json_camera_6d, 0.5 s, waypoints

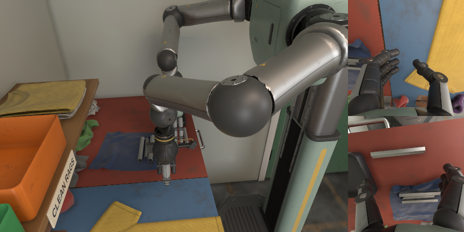R 2 61 1102, 3 85 52, 5 52 -85, 126, tips 0 -85 139, 23 83 141, 0 83 141, -23 83 141. L -24 190 822, 2 84 54, 5 53 -84, 30, tips 0 25 145, 23 -23 147, 0 -23 147, -23 -23 147. Base. Camera 1511, -3 -84 -54
{"right": {"position": [0.002, 0.061, 1.102], "rotation": [0.998, -0.051, 0.031, 0.054, 0.523, -0.851], "gripper": 0.126, "thumb": [0.000, -0.085, 0.139], "index": [0.023, 0.083, 0.141], "middle": [0.000, 0.083, 0.141], "ring": [-0.023, 0.083, 0.141]}, "left": {"position": [-0.024, 0.190, 0.822], "rotation": [0.998, -0.045, 0.031, 0.050, 0.534, -0.844], "gripper": 0.030, "thumb": [0.000, 0.025, 0.145], "index": [0.023, -0.023, 0.147], "middle": [0.000, -0.023, 0.147], "ring": [-0.023, -0.023, 0.147]}, "base": [0.000, 0.000, 0.000]}

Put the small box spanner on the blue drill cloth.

{"right": {"position": [0.050, 0.058, 1.121], "rotation": [0.998, -0.056, 0.041, 0.064, 0.522, -0.851], "gripper": 0.126, "thumb": [0.000, -0.084, 0.140], "index": [0.023, 0.082, 0.142], "middle": [0.000, 0.083, 0.142], "ring": [-0.023, 0.083, 0.142]}, "left": {"position": [-0.024, 0.190, 0.822], "rotation": [0.998, -0.045, 0.031, 0.050, 0.534, -0.844], "gripper": 0.030, "thumb": [0.000, 0.025, 0.145], "index": [0.023, -0.023, 0.147], "middle": [0.000, -0.023, 0.146], "ring": [-0.023, -0.023, 0.147]}, "base": [0.000, 0.000, 0.000]}
